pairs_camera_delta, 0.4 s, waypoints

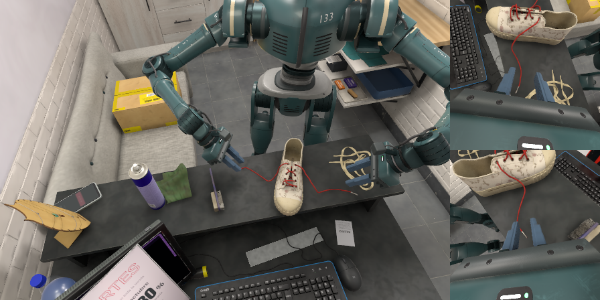R 42 45 889, 68 60 42, -33 76 -56, 24. L 359 72 792, -53 36 77, 30 -77 56, 40. Base. Camera 785, -9 -61 -79

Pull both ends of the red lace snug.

R: position x=-10 y=-58 z=-51 rotation rx=+0.0 ry=+0.0 rz=-0.1 grip=+16 | L: position x=+4 y=-59 z=-53 rotation rx=+0.1 ry=+0.0 rz=+0.1
